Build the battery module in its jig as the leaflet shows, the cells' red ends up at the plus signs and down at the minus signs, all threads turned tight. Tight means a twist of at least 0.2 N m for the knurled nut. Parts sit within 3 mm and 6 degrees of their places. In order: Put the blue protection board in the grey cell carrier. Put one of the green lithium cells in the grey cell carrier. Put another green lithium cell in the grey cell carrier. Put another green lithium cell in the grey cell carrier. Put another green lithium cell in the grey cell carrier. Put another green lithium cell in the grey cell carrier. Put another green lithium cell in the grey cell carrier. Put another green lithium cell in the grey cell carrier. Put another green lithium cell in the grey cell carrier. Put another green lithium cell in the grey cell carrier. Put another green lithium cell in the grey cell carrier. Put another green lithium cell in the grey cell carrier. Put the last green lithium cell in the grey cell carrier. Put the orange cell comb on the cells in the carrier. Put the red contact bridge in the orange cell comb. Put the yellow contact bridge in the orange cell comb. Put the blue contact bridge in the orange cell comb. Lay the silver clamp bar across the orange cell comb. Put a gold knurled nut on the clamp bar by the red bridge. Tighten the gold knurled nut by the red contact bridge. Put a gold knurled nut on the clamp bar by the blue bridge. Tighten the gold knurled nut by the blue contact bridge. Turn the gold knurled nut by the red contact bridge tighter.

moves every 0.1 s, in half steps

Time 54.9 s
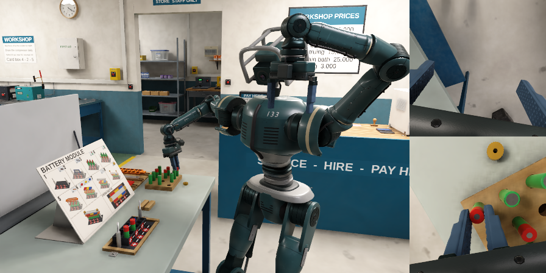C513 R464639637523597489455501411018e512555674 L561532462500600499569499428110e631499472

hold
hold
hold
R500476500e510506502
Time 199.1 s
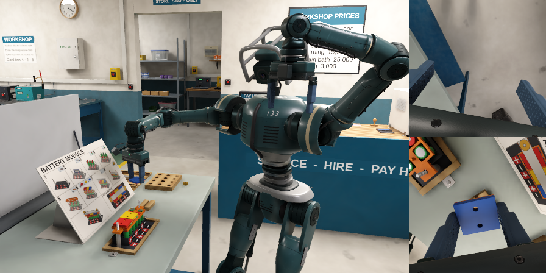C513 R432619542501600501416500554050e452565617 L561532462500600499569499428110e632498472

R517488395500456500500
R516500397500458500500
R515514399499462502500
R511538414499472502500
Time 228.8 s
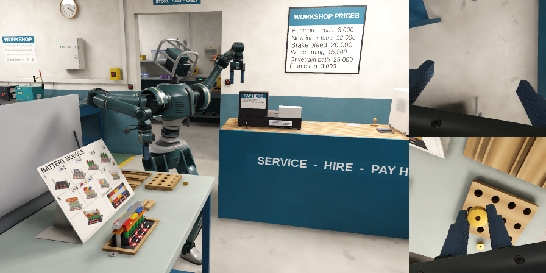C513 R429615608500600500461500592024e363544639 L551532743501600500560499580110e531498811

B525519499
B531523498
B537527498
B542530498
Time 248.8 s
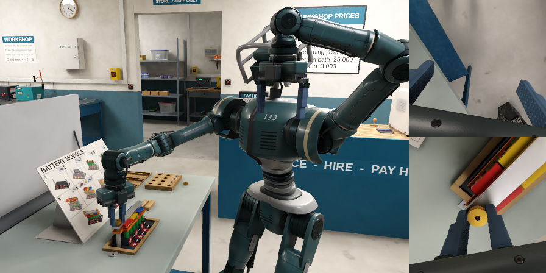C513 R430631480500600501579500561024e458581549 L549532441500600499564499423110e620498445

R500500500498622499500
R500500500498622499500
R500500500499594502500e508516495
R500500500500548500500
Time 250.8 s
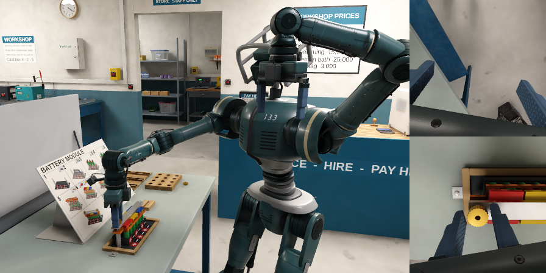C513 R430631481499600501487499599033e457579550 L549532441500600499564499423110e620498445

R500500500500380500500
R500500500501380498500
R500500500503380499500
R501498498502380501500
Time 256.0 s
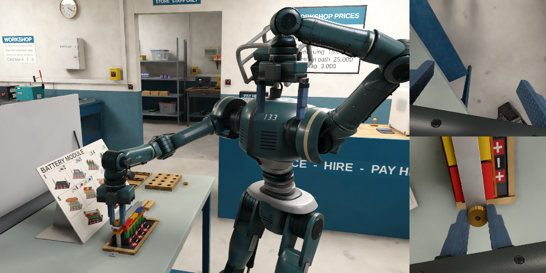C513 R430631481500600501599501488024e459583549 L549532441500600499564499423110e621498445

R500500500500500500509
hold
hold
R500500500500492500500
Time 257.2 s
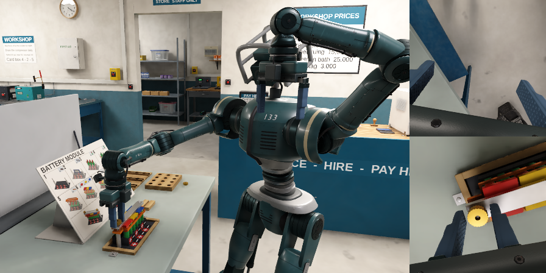C513 R430631481499600501521499598033e457580550 L549532441500600499564499423110e621498445

R500500500502388501500
R500498500500388500500
R500500500501386498500
R500500500503388499500
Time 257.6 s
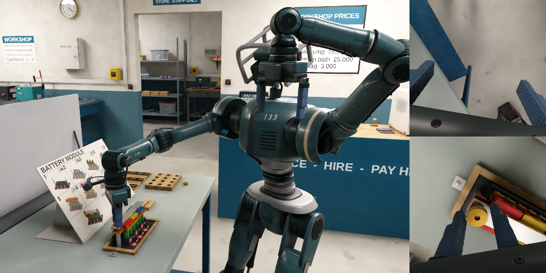C513 R430631481500600501441499581033e456577550 L549532441500600499564499423110e620498445

R501500498502388501500
R501500498500388500500
R500500500500388500500
R499500502500388500500
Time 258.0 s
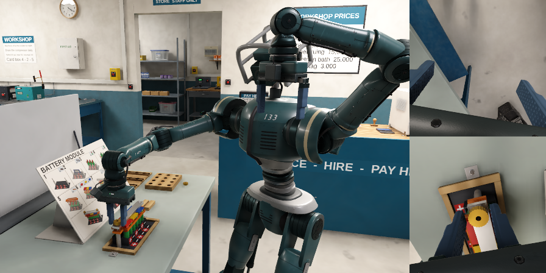C513 R430631480499600501401499512033e456575550 L549532441500600499564499423110e621498445

R500500500502386501500
R500500500502386501500
R500500500500388500500
R499500502501388498500
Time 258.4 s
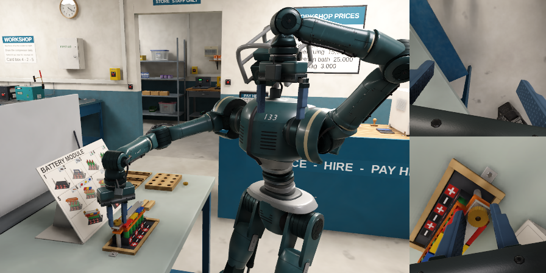C513 R430631481499600501424500434033e455574551 L549532441500600499564499423110e620498445

R500500500503388499500
R501500498502386501500
R501500498500386500500
R499500502500388500500e498502499
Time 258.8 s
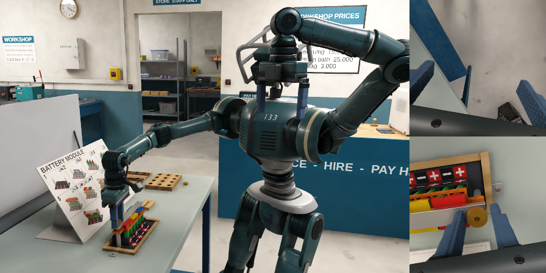C513 R430631480499600501498501400033e455572551 L549532441500600499564499423110e621498445

R499500502502388501500
R500500500502386501500
R501500498502386501500
R500500500502396501467
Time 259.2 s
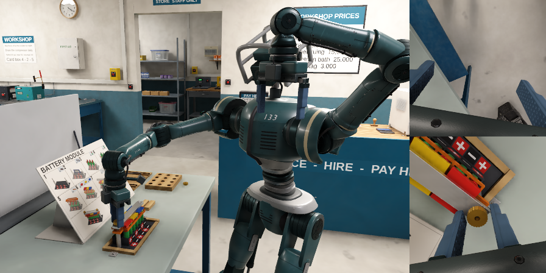C513 R430631480499600501573502431032e455572551 L549532441500600499564499423110e620498445

R500500500501436498500
R500500500500476500500
R501500498500496500500
R500500500500508500500
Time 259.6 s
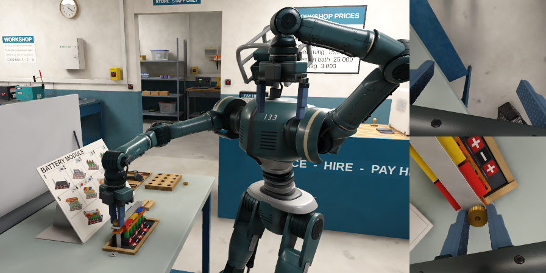C513 R430631481499600501584501446024e455571551 L549532441500600499564499423110e620498445

R500500500500550500500
R500500500498596499500
R500500500498616499500
R500500500498620499500
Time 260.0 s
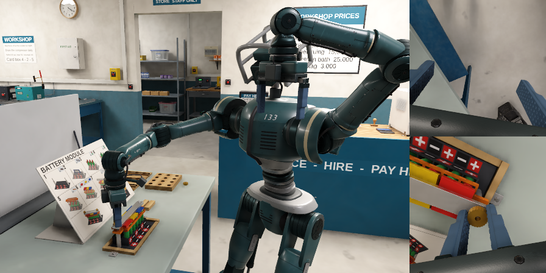C513 R430631481499600501532502405024e455572551 L549532441500600499564499423110e621498445

R500500500498622499500
R500500500497622501500
R500500500497620501500
R500500500497620501500
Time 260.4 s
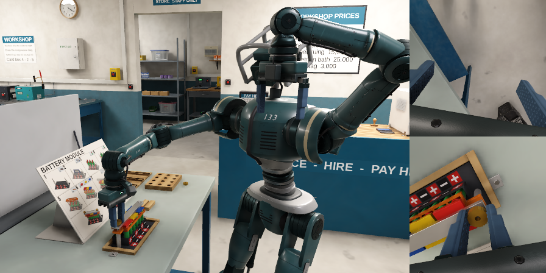C513 R430631481499600502445501416024e455573550 L549532441500600499564499423110e620498445

R500500500498622499500
R500500500497622501500e503514503
R500500500497622501500
R500500500497620501500
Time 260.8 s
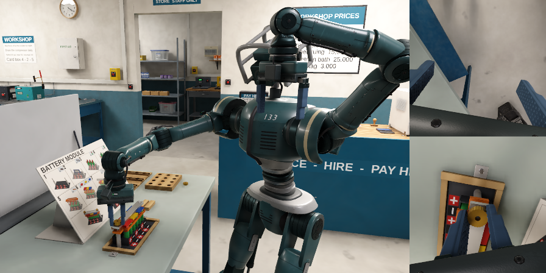C513 R430632481500600501400500491024e456575550 L549532441500600499564499423110e620498445

R500500500497622501500
R500500500498622499500
R500500500500620500500
R500500500500620500500
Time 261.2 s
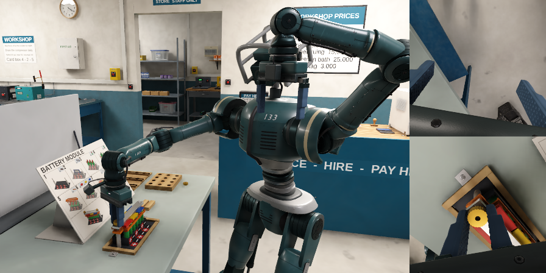C513 R430632481499600501430499572024e456577550 L549532441500600499564499423110e621498445

R500500500498622499500
R500500500497622501500
R500500500497620501500
R500500500498620499500e506516496
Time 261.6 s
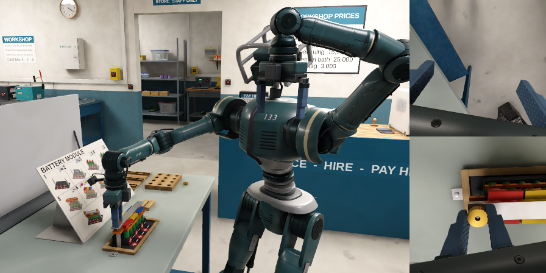C513 R430632481499600501513499599024e457578550 L549532441500600499564499423110e621498445

R500500500498620499500
R500500500498622499500
R500500500497622501500
R500500500497622501500
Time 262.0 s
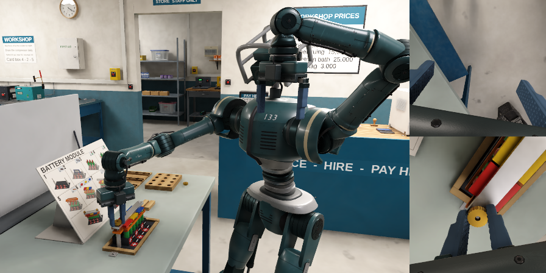C513 R430632481499600501585500552024e458581549 L549532441500600499564499423110e621498445

R500500500497622501500
R500500500497614501500
R500500500498570499500
R500500500500526500500
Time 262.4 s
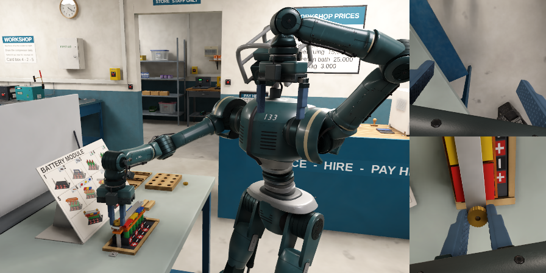C513 R430632481499600501599501490024e459583549 L549532441500600499564499423110e621498445

hold
hold
R500500500500500500510
R500500500500500500509
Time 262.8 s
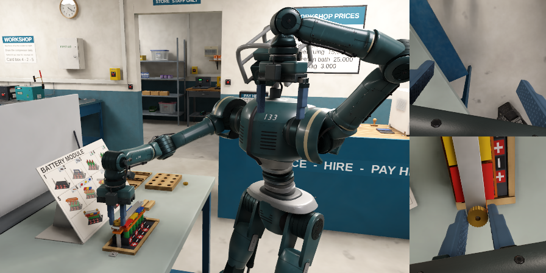C513 R430632481499600501599501489032e459583549 L549532441500600499564499423110e620498445

hold
hold
R500496500
R500478500
R502462507500496500509
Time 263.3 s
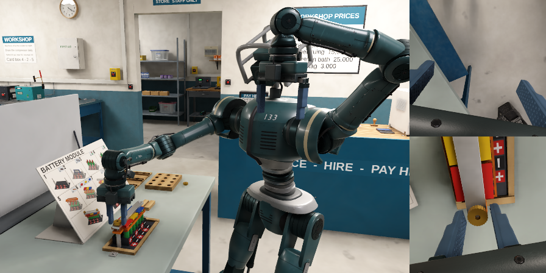C513 R430630481499600501599501489033e459583549 L549532441500600499564499423110e621498445

R511458534500488500500
R521466564500478500500
R527484585500460500500
R531496593500444500500e487524600
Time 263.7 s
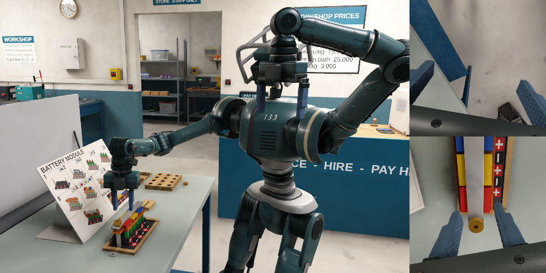C513 R434623492499600500600501506042e455584562 L549532441500600499564499423110e621498445

R534506596500432500500
R533510592500426500500
R531512591502424501500
R530512589502424501500
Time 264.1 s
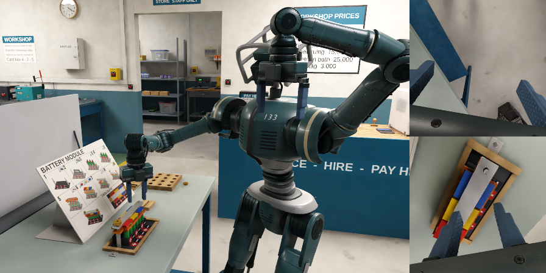C513 R441624512498600499583502556042e454586584 L549532441500600499564499423110e621498445

R530512589501424498500
R530512589501424498500
R531512591502424501500
R531512591502422501500
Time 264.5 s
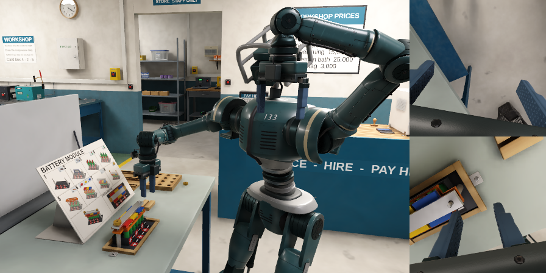C513 R447627531499600499540501592042e457582606 L549532441500600499564499423110e621498445

R530512589503424499500
R530512589501424498500
R530512589500422500500
R530510589502424501500
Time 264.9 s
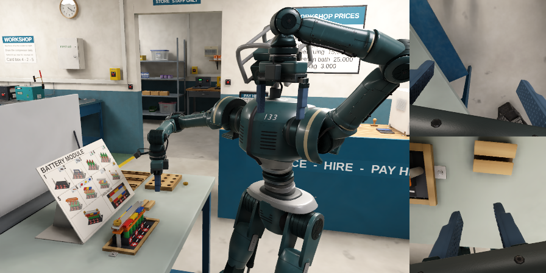C513 R454629551500600499484501599042e465571625 L549532441500600499564499423110e621498445

R530510589502424501500
R529512591503422499500
R529512591503424499500
R530512589500424500500
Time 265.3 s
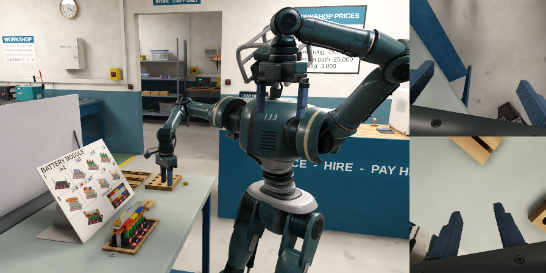C513 R460631570501600500434500575042e477552639 L549532441500600499564499423110e621498445

R530510589500424500500e567412532
R530510589502424501500e565420521
R530510589502424501500
R529512591502424501500
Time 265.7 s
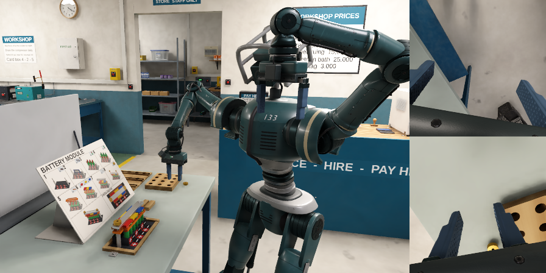C513 R467633589500600501404500528042e491533644 L549532441500600499564499423110e620499445

R528514590500424500500
R529518591500428500500
R529526591502438501500
R528534588502452501500
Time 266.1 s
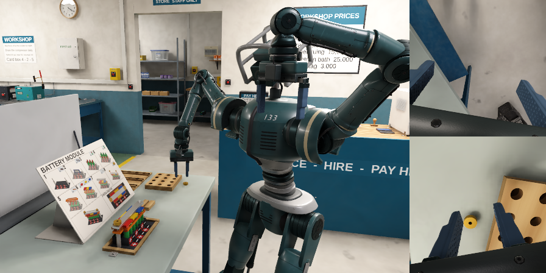C513 R474637609500600501403500477042e499520642 L549532441500600499564499423110e620499445

R521538564500470500500
R512536537500486500500
R505524515
hold
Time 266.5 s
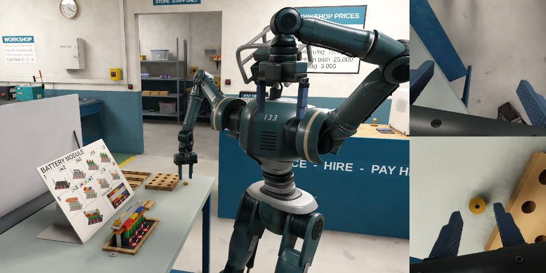C513 R477644619500600501407500463042e498521642 L549532441500600499564499423110e620499445

hold
hold
hold
R500516500
R500530500
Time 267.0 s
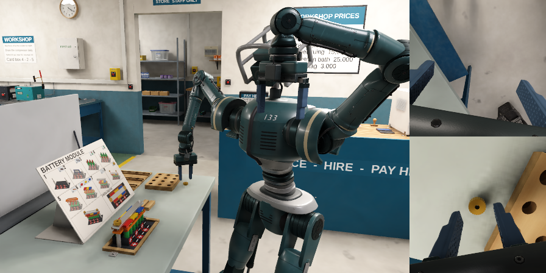C513 R477646619500600501407500463042e497523642 L549532441500600499564499423110e620499445

R500534500
R501528498
R499516497
hold
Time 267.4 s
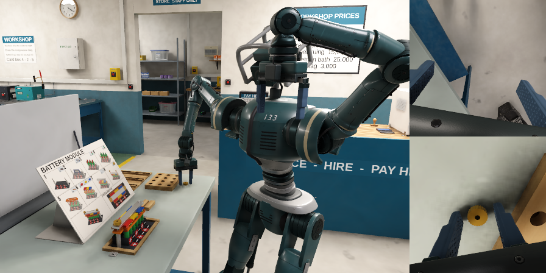C513 R477651618500600501407500463042e494528644 L549532441500600499564499423110e620499445

hold
R500500500500498500460
R500500500500498500460
R500500500500500500462
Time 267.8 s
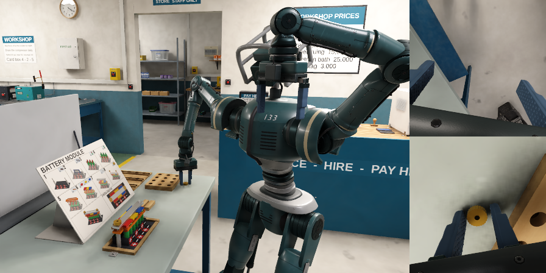C513 R477652619500600501407500463029e494528644 L549532441500600499564499423110e620499445

hold
hold
hold
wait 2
R495484490500498500500
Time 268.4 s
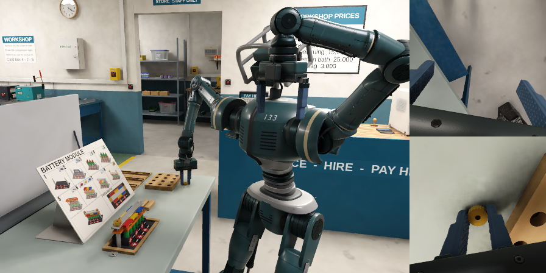C513 R477651618500600501407500463024e494528644 L549532441500600499564499423110e620499445

R490470475500494500500
R481464448500480500500
R470464422500466500500e489510500
R465468412500454500500
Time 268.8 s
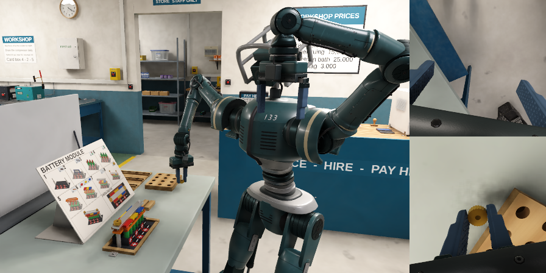C513 R472644605500600501416500446024e494527643 L549532441500600499564499423110e620498445

R464472409500446500500
R465474407500442500500
R465474407500440500500
R464474409500442500500
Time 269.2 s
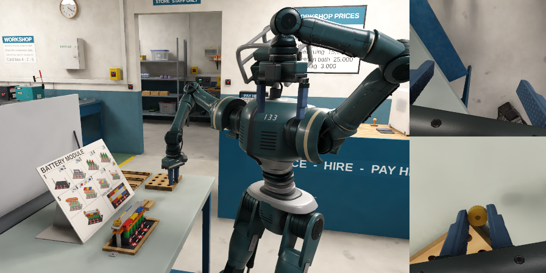C513 R464638585500600501447501416024e486537642 L549532441500600499564499423110e620498445

R462474408500442500500
R464476409500442500500
R464476409500442500500
R464474409499442502500
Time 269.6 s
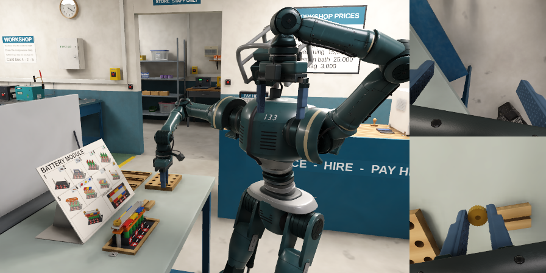C513 R456633566501600501487501401024e474556637 L549532441500600499564499423110e620498445

R464474409500442500500
R463476411500442500500e450586425
R464476409500442500500e451570415
R463476407500442500500
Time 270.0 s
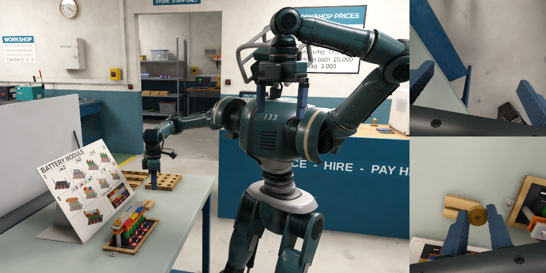C513 R448627546501600501530500405024e463575621 L549532441500600499564499423110e621498445

R464476409502444501500
R464474409501448503500
R465476412499456502500
R474480428500470500500
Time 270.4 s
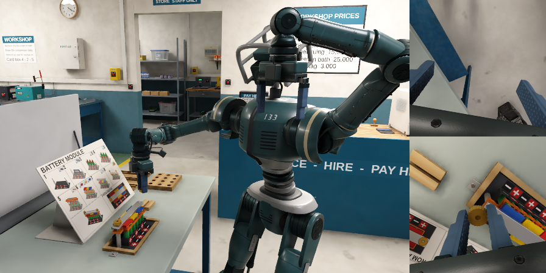C513 R441622527501600502562501421024e455582600 L549532441500600499564499423110e621498445

R483486450500486500500e485494449
R490494477e492490477
hold
R500500500
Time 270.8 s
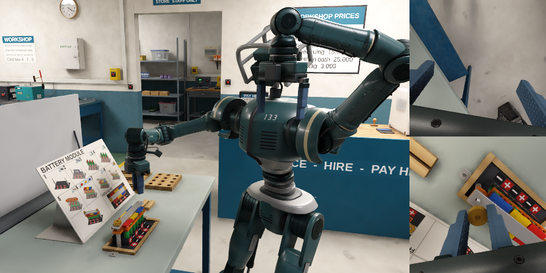C513 R439621522500600502565501424024e453581593 L549532441500600499564499423110e621498445

hold
R500502500
R502516501497500501500
R504530501
R502532501
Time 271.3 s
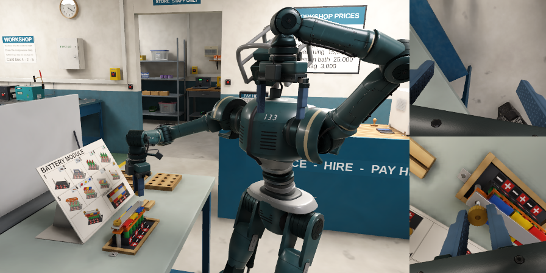C513 R439624522500600501565501424024e454582594 L549532441500600499564499423110e620498445

R500526500
R500522500
R500516500
hold
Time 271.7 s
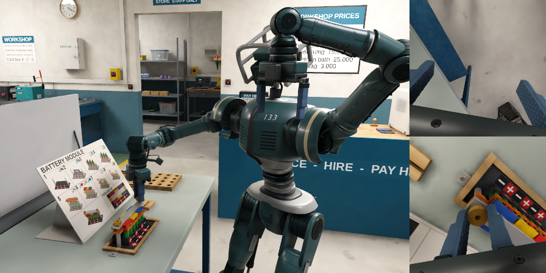C513 R439629522500600501564501424024e454584595 L549532441500600499564499423110e620498445

hold
hold
R500496500
hold
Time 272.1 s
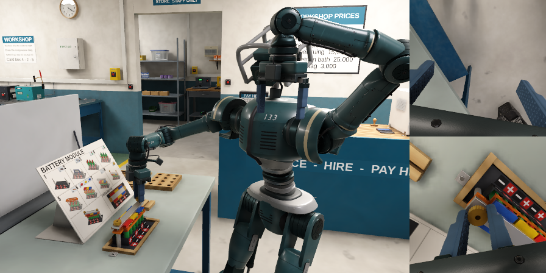C513 R439629522500600501565500424024e454584595 L549532441500600499564499423110e620498445

R500502500
R500508500500508500500
R500508500498548499500
R500504500498592499500
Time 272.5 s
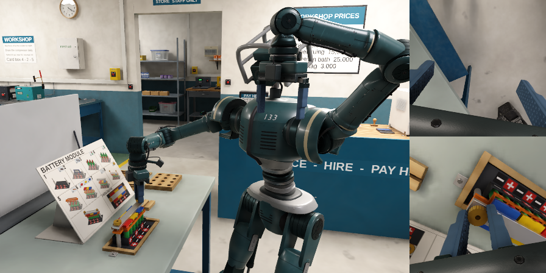C513 R439630522500600500545500410024e455584595 L549532441500600499564499423110e620498445

R500502500500616500500
R500502500498620499500
R500502500498618499500
R499502502499620497500e508522495
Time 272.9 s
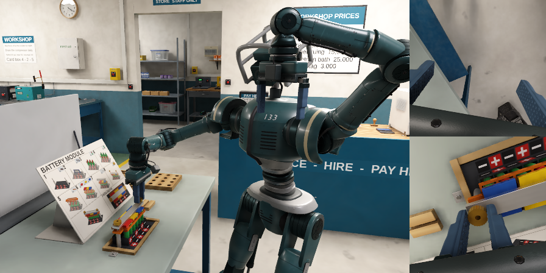C513 R439630522500600501459500409024e456587594 L549532441500600499564499423110e620498445

R499502502498620499500
R499502502498620499500e502504501
R499502502498620499500
R499502502498618499500
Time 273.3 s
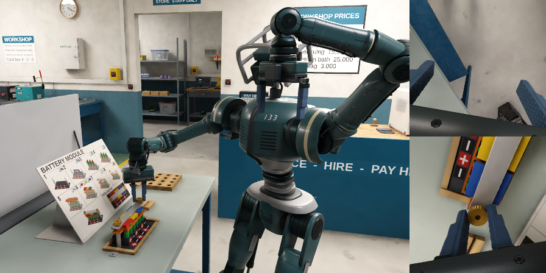C513 R439630522500600500403500474024e457590593 L549532441500600499564499423110e620498445

R499502502501618498500e499496502
R501502503501618498500
R501502503498620499500e499498502
R501502503499622497500e499496504
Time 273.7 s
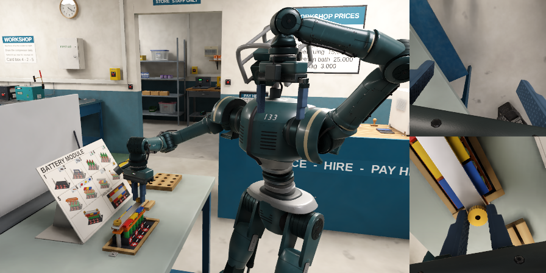C513 R439630522499600500419499558024e457590593 L549532441500600499564499423110e621498445

R501502503499620497500
R501502503499618497500e500500500
R502502501499618497500
R502502501499620497500e503506499
